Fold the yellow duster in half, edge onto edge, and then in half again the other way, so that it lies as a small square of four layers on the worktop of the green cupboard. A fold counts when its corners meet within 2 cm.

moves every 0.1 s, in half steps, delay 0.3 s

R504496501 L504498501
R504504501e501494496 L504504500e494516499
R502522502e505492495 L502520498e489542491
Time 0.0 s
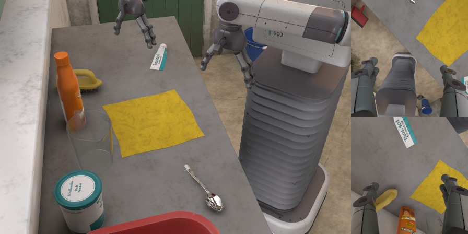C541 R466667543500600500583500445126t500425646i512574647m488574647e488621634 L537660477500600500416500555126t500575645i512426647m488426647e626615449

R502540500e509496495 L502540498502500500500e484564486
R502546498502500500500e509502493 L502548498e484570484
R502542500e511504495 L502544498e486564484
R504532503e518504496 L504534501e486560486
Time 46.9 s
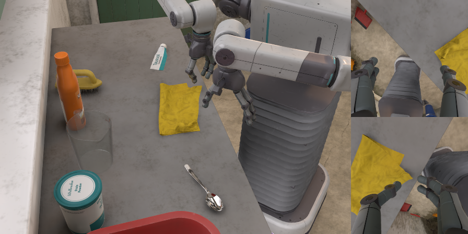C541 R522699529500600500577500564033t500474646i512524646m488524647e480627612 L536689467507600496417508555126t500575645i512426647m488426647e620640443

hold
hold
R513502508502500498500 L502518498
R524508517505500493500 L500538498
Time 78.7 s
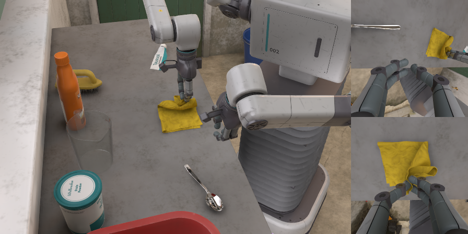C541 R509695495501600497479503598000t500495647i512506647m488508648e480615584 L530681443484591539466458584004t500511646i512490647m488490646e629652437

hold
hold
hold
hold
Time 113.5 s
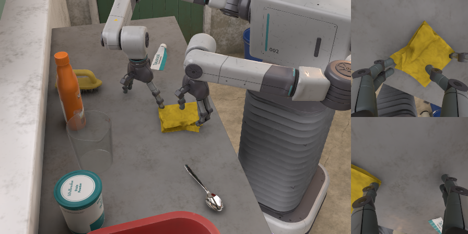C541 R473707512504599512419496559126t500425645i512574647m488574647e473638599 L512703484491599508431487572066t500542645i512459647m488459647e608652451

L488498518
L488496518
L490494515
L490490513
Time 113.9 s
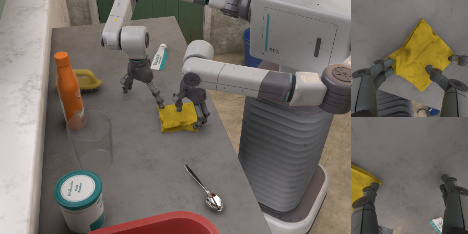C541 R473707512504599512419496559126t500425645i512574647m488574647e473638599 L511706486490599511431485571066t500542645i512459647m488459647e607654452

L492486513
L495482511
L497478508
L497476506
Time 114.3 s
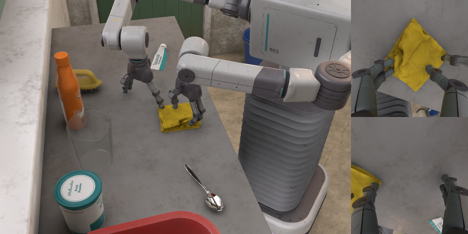C541 R473707512504599512419496559126t500425645i512574647m488574647e473638599 L507705489490599510431486571066t500542645i512459647m488459647e604654455

L499476504
L500476502
L502476502
L504478501
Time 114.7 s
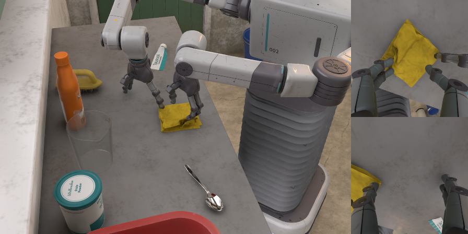C541 R473707513504599512419496559126t500425645i512574647m488574647e473638599 L506700491490599510431485571066t500542645i512459647m488459647e602651457

L504484500
hold
hold
hold
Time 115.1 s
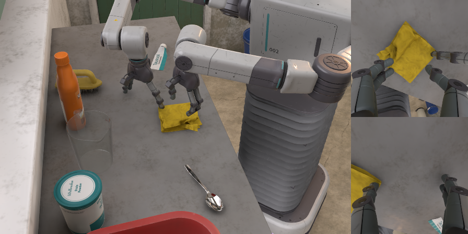C541 R473707512504599512419496559126t500425645i512574647m488574647e473638599 L506697491490599510431486571066t500542645i512459647m488459647e601649457

L517498490498500500500
R504494500 L531498476494502501500
R505480493 L541498461490504499500
R506464483 L545500454486508500500
R506462467 L542504452480510500500
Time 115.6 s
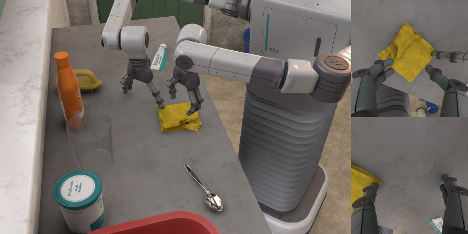C541 R473707513504599512419496559126t500425645i512574647m488574647e473638599 L508697489490599509431486571066t500542645i512459647m488459647e604649454

R508470453 L538508451478512501500
R509482446 L534512449476514501500
R509488442498500502500e500488437 L532518450476514501500
R509498442e501496439 L527528458478512501500
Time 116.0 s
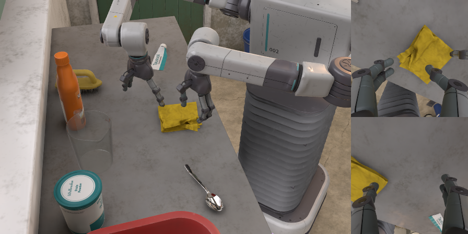C541 R474701507504599512419496559126t500425645i512574647m488574647e474634593 L516698479490599498436495576066t500542645i512459647m488459647e611647448

R509506444e503496439 L522534467482510502500
R510518448498500500500e507490441 L514534480490506501500
R509522457e508488451 L507524491496502500500
R507528473e505496463
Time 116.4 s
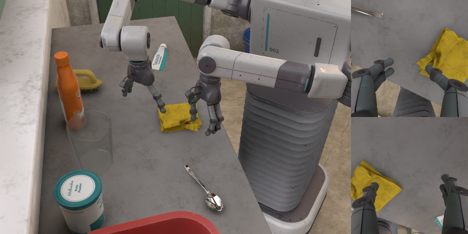C541 R476700495503599512419495559126t500425645i512574647m488574647e474632580 L522703469488598483443508582066t500542645i512459647m488459647e617646444

R502524488 L504502501
R502512498
hold
Lt500500501
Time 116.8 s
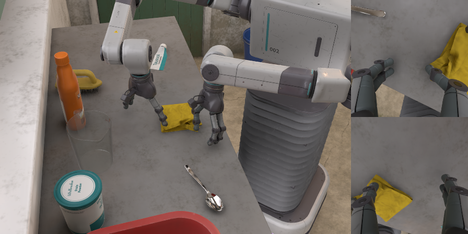C541 R477706487503599511419496559126t500425645i512574647m488574647e475630573 L523708467487597480445510583066t500542645i512459647m488459647e618647444

hold
hold
R502498500 L502500502
hold
L506500501
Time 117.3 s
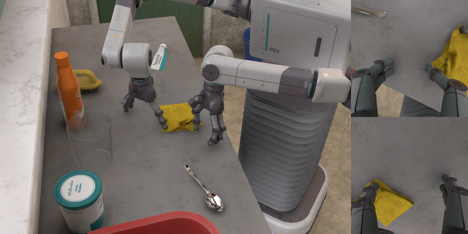C541 R476707487503599511419496559126t500425645i512574647m488574647e475630573 L523708467487597480445509583065t500542646i512459647m488459647e618647443

L508500501
L512500501
L514500502
Rt500500501 L516500502
L518500502
L516500502
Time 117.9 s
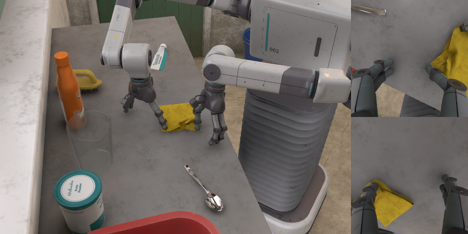C541 R476707487503599511419496559126t500425645i512574647m488574647e475630573 L524708467487597480445509583066t500542646i512459647m488459647e619646443

Rt500501500 L516500502
L514500500
Rt500501500 L512500501t500500499
Rt500501500 L508500501
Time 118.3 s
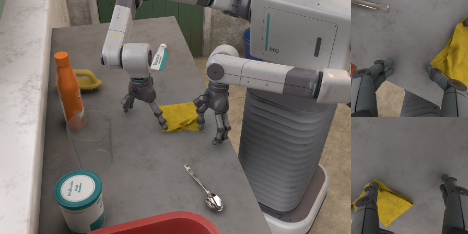C541 R476707487503599511419496559126t500425646i512574647m488574647e475630573 L527708467487597480445509583066t500542646i512459647m488459647e621646442

L506500501
Lt500499500
hold
hold
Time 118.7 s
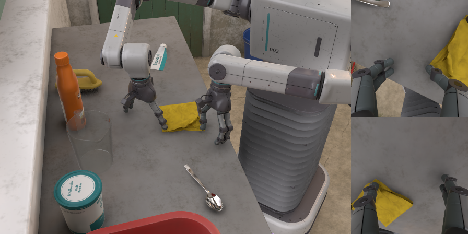C541 R476707487503599511419496559126t500425645i512574647m488574647e475630573 L528708467487597480445510583067t500543645i512459647m488459647e622646441

R503482508 L504482501
R502468516 L502466504
R500462532 L492456513506494499500
R498468549 L479462525512488499500
R495478559 L471474530516486498500
R494488563 L468482534518484500500
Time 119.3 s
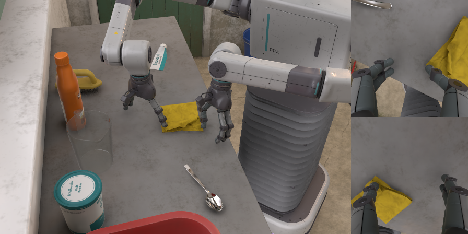C541 R476703489503599511419496559126t500425646i512574647m488574647e475629577 L528704468487597480444509582066t500542645i512459647m488459647e621644442

R496498561 L470488532518482500500
R497506559 L472492532518482500500
R498516553e497526543 L474494531518484502500
R498524545e497532537 L472498532518484502500
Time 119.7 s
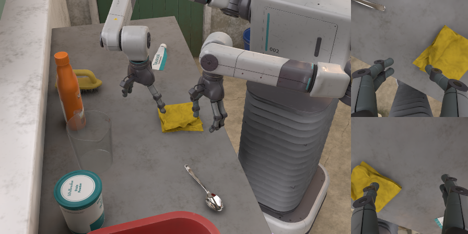C541 R475700501503599510419496559126t500425646i512574647m488574647e474630591 L521699474490599491435500576066t500542645i512459647m488459647e614646446

R499526528e499518520 L473506530518484502500
R502522514e499508506 L475516529517486504500
R502510504 L484524520510492503500
L491526511
